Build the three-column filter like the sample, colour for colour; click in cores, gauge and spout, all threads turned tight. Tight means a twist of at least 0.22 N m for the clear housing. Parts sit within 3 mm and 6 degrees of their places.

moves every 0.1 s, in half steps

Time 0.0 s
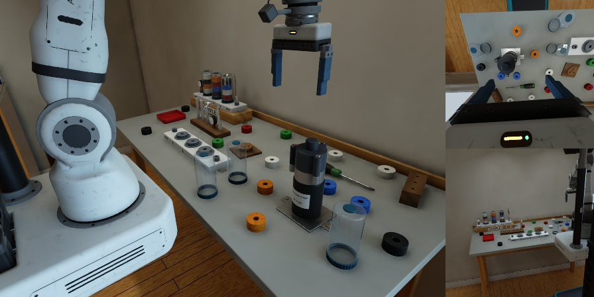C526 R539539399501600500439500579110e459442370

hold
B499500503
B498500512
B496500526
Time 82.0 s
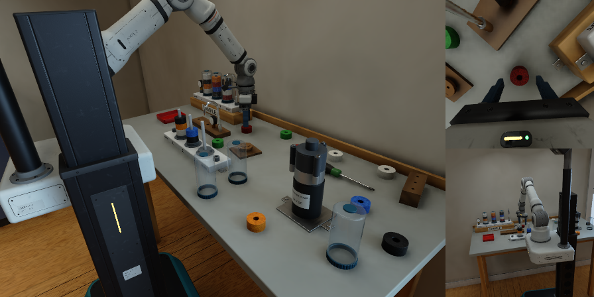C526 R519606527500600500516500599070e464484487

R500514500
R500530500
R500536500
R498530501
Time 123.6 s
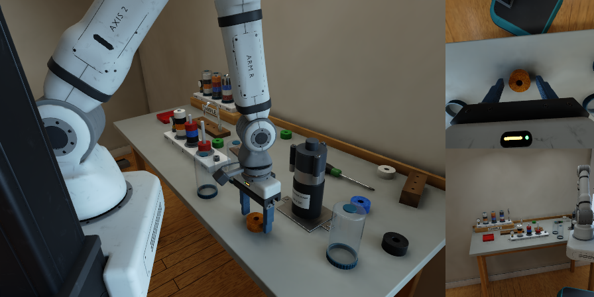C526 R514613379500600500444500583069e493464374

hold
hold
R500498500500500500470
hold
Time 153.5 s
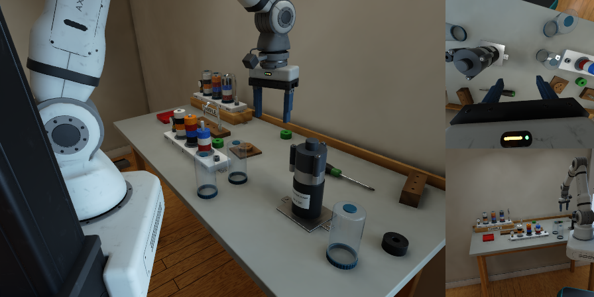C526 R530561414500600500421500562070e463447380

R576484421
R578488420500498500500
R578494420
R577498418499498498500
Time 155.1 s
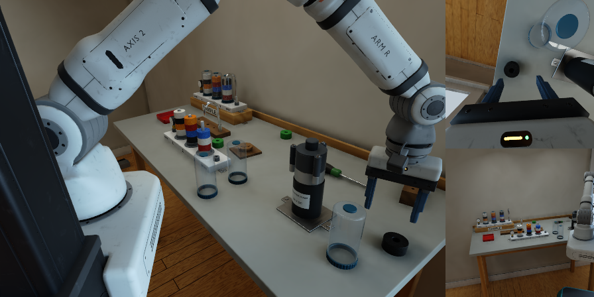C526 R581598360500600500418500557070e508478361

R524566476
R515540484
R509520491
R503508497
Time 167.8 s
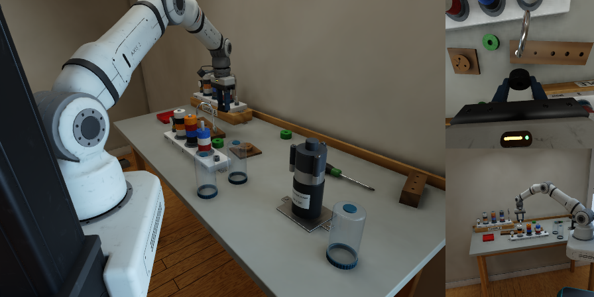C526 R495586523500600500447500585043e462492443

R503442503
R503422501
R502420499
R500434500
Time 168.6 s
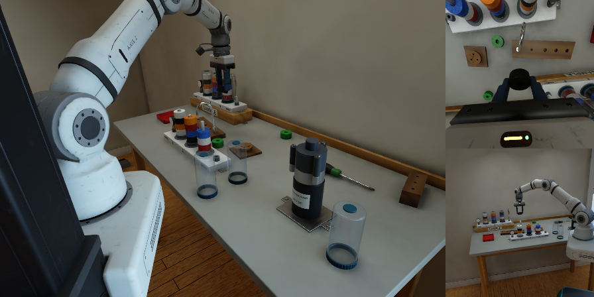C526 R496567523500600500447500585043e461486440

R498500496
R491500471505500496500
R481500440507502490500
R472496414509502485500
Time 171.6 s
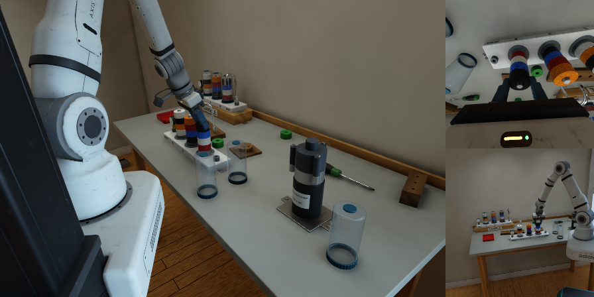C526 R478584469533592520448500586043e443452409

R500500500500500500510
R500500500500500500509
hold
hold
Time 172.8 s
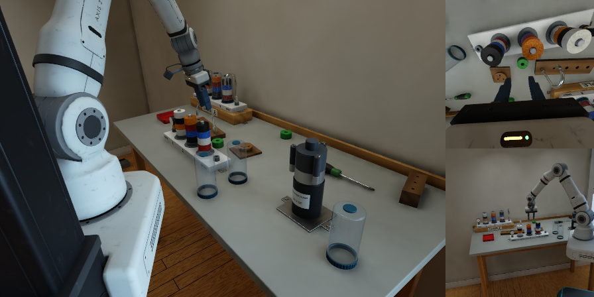C526 R480573490519598510452500588033e447457416

R513500595489506520500
R513498595489506520500
R512498583491504519500
R509498562495502513500
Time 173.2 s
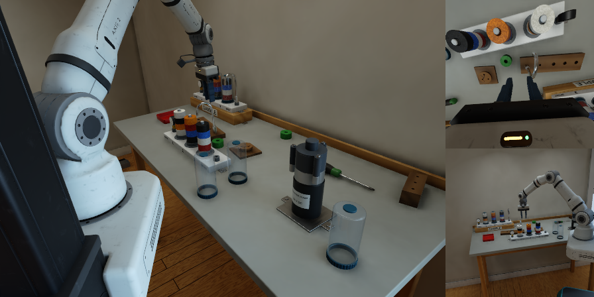C526 R483573509504600501456501590030e453471431

R505496540497502508500
R503496521500502504500
R502500508
R501500502
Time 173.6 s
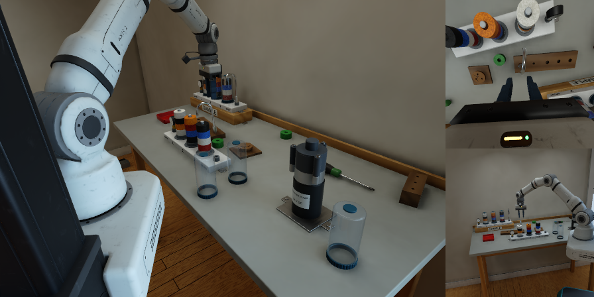C526 R484573515500600500457500590030e455476435

R500498500500500500500
hold
R500500500
hold
hold
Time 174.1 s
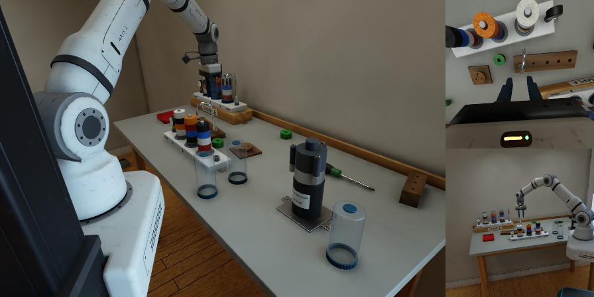C526 R484573515500600500457500590030e455476435

hold
R500526500
R500552500
R500568500
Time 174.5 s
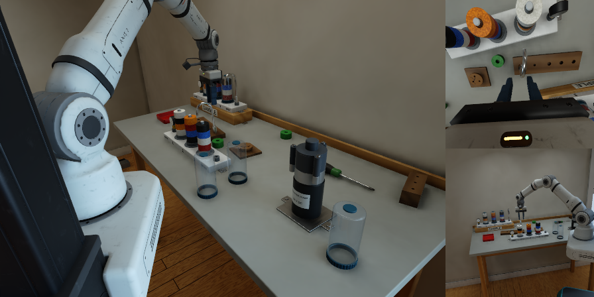C526 R484580515500600500457500590030e456479437

R500568500
R499566498
R498556501
R498534501
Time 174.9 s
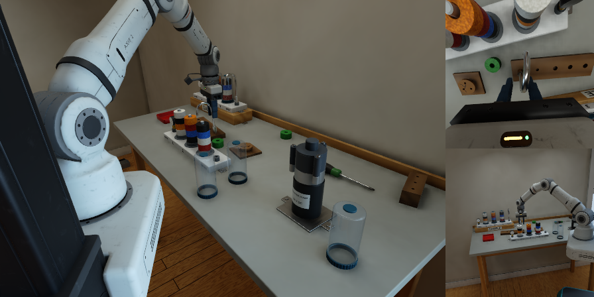C526 R484593515500600500457500590030e457485441

hold
hold
R502498499500500500470
hold
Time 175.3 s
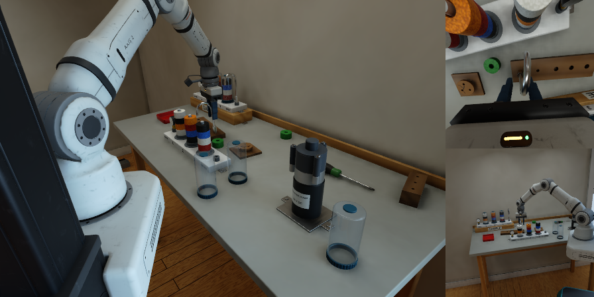C526 R484594515500600500457500590029e457485441

hold
hold
hold
hold
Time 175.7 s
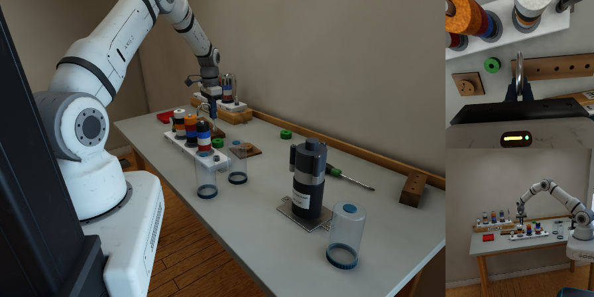C526 R484594515500600500457500590008e457485441

hold
hold
R500478500
R498454496
R501434482500498500500
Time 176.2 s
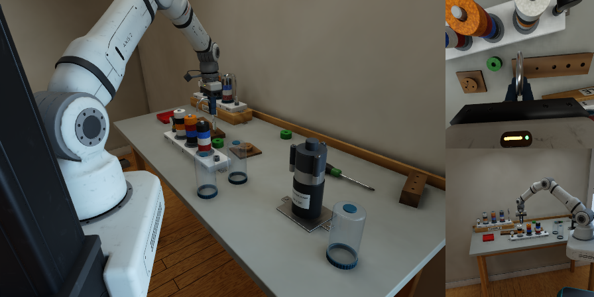C526 R484588515500600500457500590008e457483440

R503428463
R504428441501496502500
R504432423499494503500
R507436415
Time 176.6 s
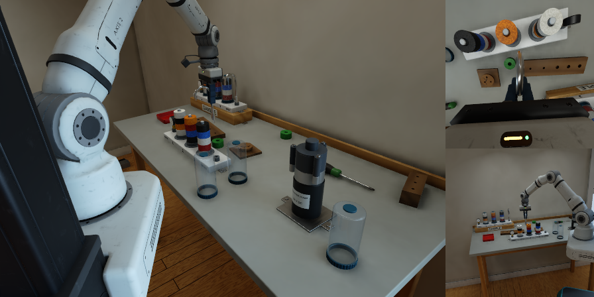C526 R484573501499600500454499589008e455469429

R507440415498494501500
R505440414498494501500
R505440414497494503500
R507448409497494503500
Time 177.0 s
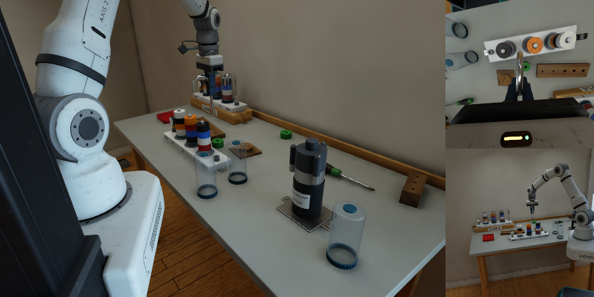C526 R486560483498600499450499587008e453456413

R508462406496494502500
R507480400498494501500
R506502403499494503500
R506538418499494503500
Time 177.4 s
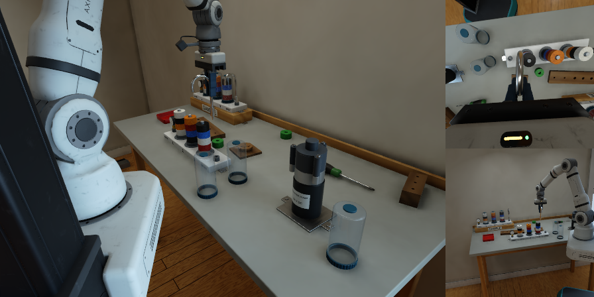C526 R487558463496600499446499584008e450448398

R505570438496496502500
R502592457
R503594468498498501500
R502574479500498500500
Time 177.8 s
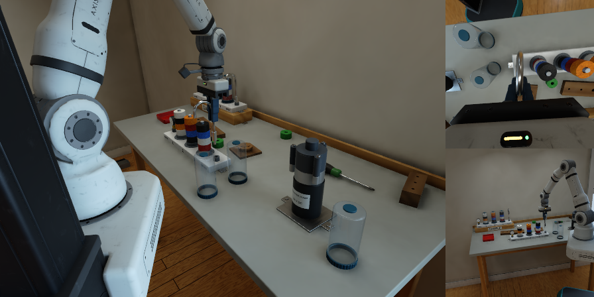C526 R488577454495600497444500583008e454451401

R500552491
R498530496
R499516498
hold
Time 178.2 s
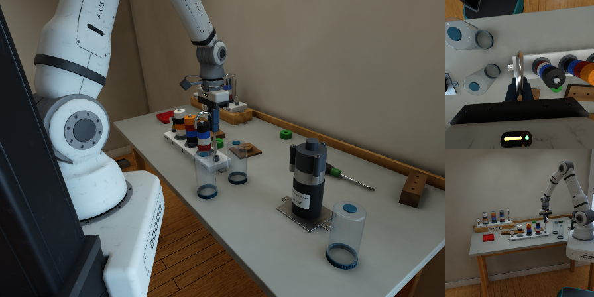C526 R488583453496600497444500583008e457453405

hold
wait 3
R500508500502500499500
R502516499
R502520499
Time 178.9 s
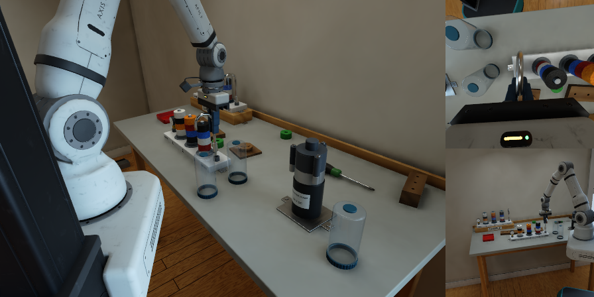C526 R488584453496600498444500583008e458454405

R500520500
R499522498
R498526501
R500526500
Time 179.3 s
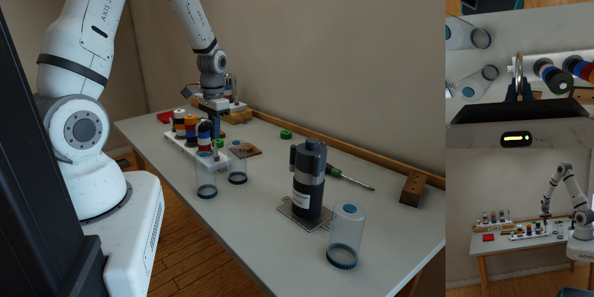C526 R488589453496600498445500583009e459456408

R499528498
R497530499
hold
hold
R497514499
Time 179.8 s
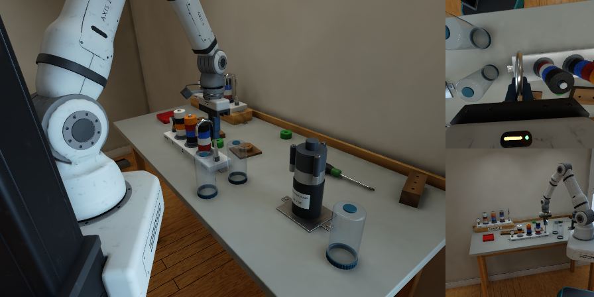C526 R488589453497600497445500583008e460456409

R499500498
R499496498
hold
hold
R497496499503498501512
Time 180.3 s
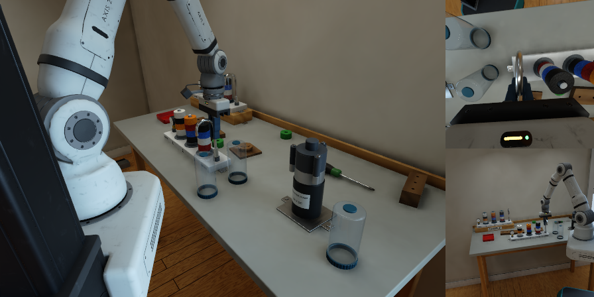C526 R488589453497600497445500583008e459456408

hold
hold
hold
hold
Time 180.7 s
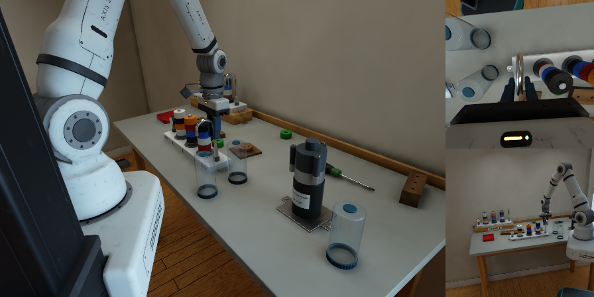C526 R488588453496600498444499583020e459455407

hold
R500482500
R502450499
R502420499
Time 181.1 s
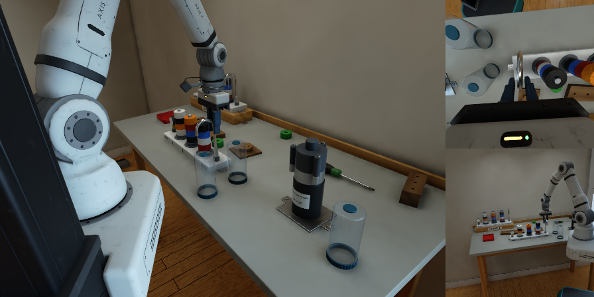C526 R488582453496600499444499583020e457453405

R503402497500498500500
R512412483499490498540
R531440462501478497540
R543472445502468499540
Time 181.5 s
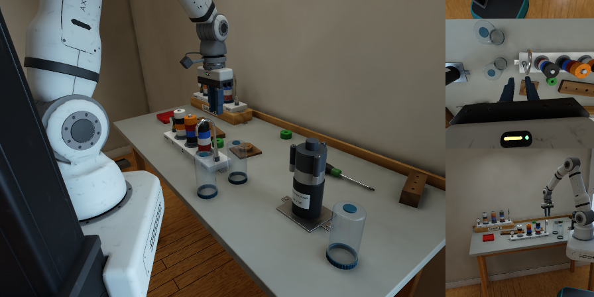C526 R492566447498600499435499576027e451447393

R549494440502464499540
R548520441501464497540
R543550445501466497540
R536562455501472497532
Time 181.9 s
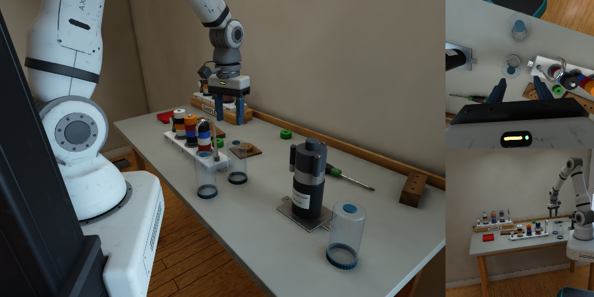C526 R502572435499600500418499557063e455447389

R525556469501482497500
R514538483501490497500
R507522490502494499500
R503510497
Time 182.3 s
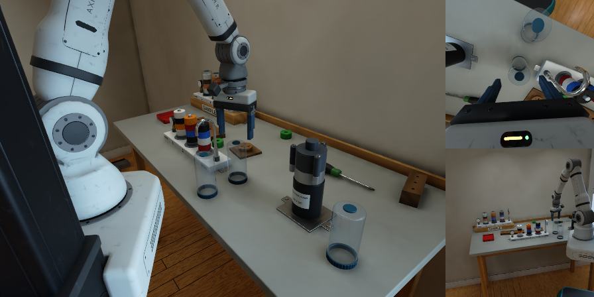C526 R505579432500600501414499551082e461449391

hold
hold
hold
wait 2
R500516500
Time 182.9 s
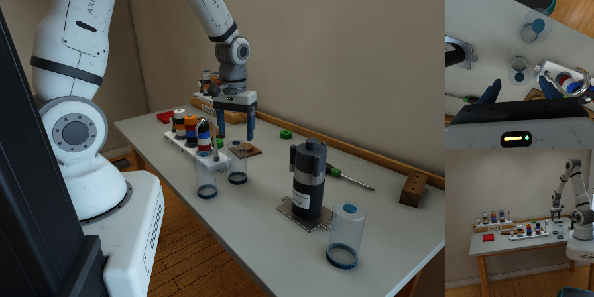C526 R505580432500600501414499551082e461449391

R500534500
R500546500
R500548500
R500544500
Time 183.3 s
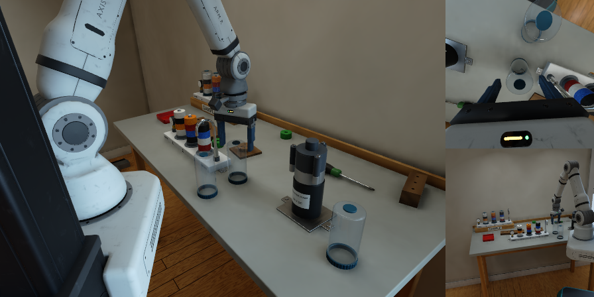C526 R505589432500600501414499551082e466453396

R502536499
R502522499
hold
hold
R498498501500500500471
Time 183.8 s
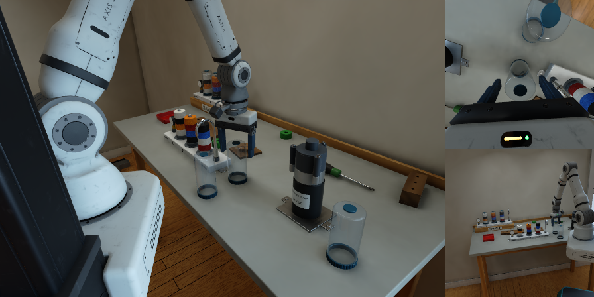C526 R505593432500600501414499551082e469455399

hold
R500500500
hold
hold
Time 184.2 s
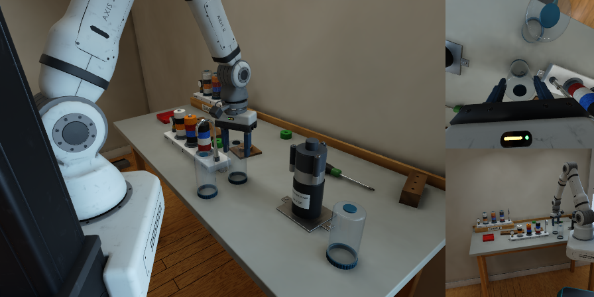C526 R505593432500600501414499551058e469455399

hold
hold
hold
R494466507
R489432514
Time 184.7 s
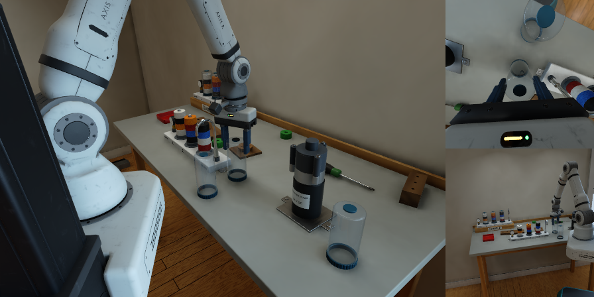C526 R504589433500600501414499551058e468454398

R485406520500498500500
R484398523
R484394523498498501500
R482394524500496500500
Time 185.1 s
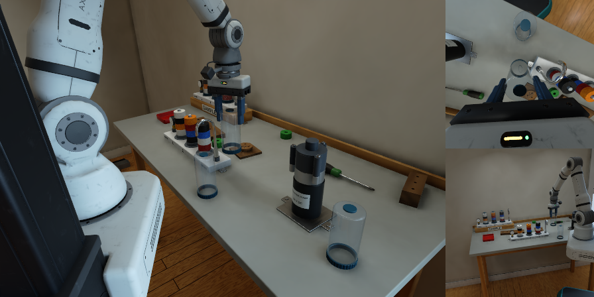C526 R501567437500600500413500550058e455446389

R482394524
R481398526500498500500
R475408538500496500500
R464424552
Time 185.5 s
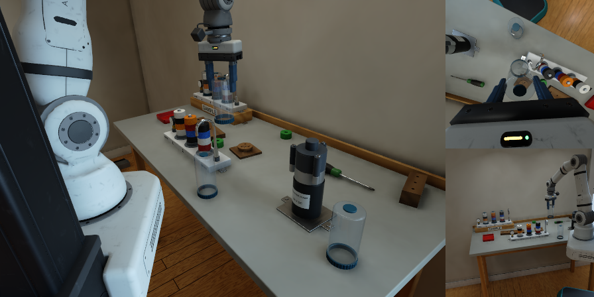C526 R496546444500600501412500547058e445442381

R450456569498494501500
R441484582498492501500
R438502590501492502500
R435508589503492501500
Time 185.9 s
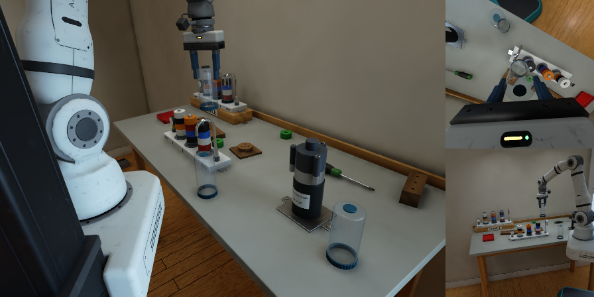C526 R483543462500600500410500543058e443443387

R436518586503492501500
R438528586500492500500
R441536587500492500500
R443538581501494502500
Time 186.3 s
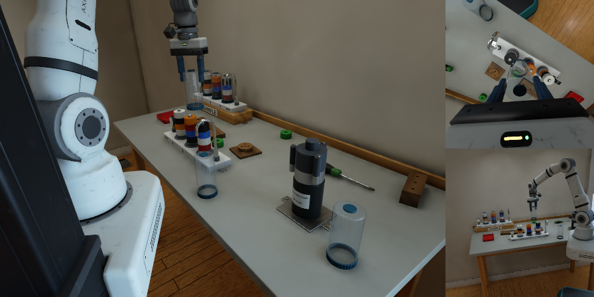C526 R470549480500600499407500538058e443448400

R455536560503496501500
R471532538502496499500
R487522519
R495512509
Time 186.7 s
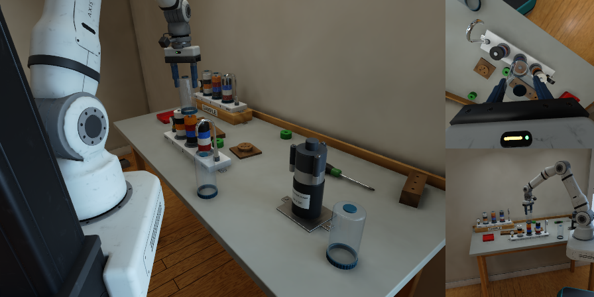C526 R464555487500600500406500535058e442452408

R499504503
hold
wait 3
R501506502
R499512503
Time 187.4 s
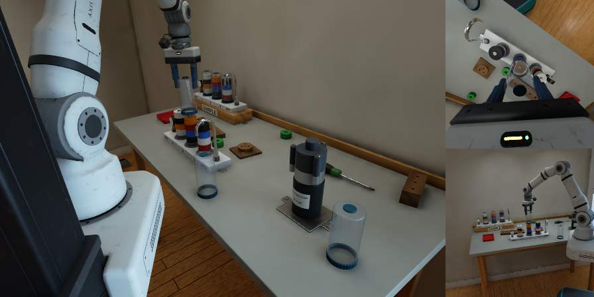C526 R464556488500600500407500536058e442452409

R499518503
R501520502
R502520499
R500518500
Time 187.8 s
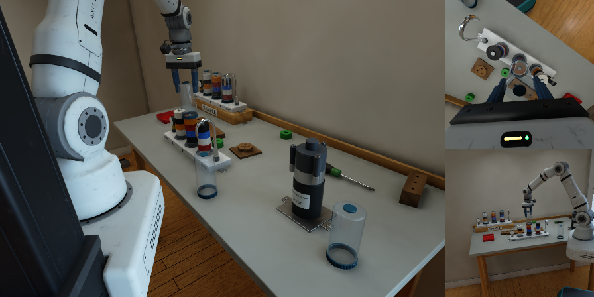C526 R464560488500600500407500535058e443453411

R500512500
hold
hold
hold
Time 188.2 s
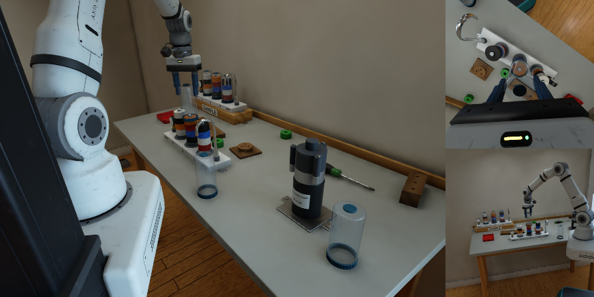C526 R464562488500600500407500535058e443454412

R500528500
R500558500
R500578500
R500580500
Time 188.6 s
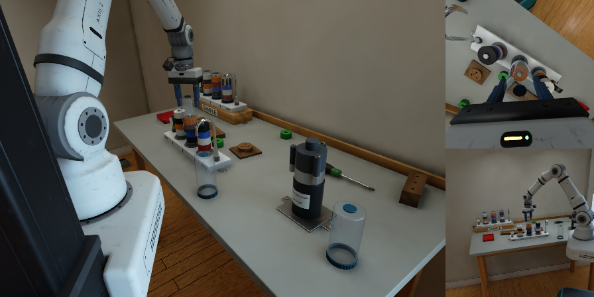C526 R464576488500600500407500535058e445459419

R500566500
R500548500
R499534498
R499526498
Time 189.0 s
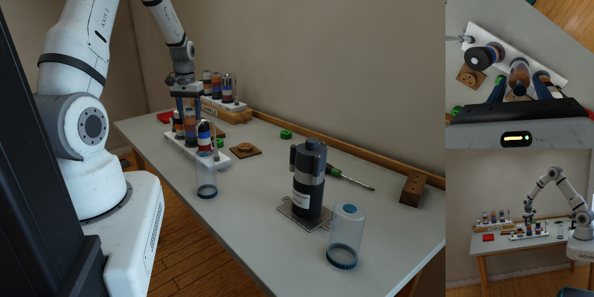C526 R464584488500600500406500535058e446462423

R500514500
hold
hold
R499502503500508500500
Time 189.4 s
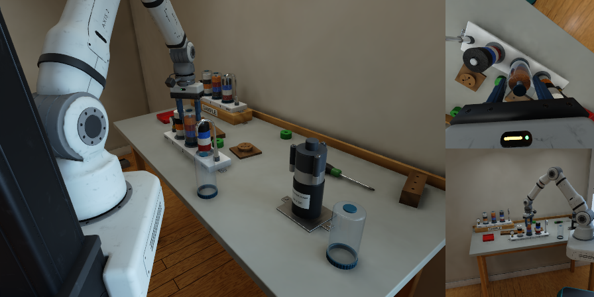C526 R464585488500600500407500536058e446462423

R499500503500522500500
R499500503500554500500
R501500502500586500500
R501500502500602500500
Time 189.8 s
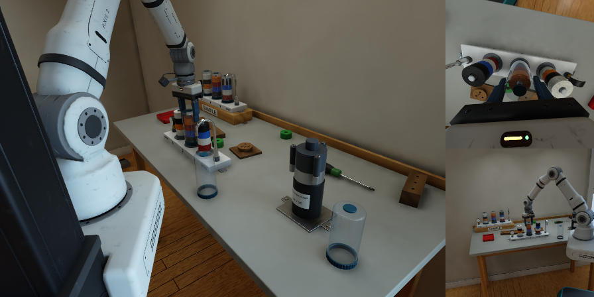C526 R464585488500600500432500573058e446462423

R501500502500606500500
R501500502500606500500
R501500502500606500500
R501500502500606500500
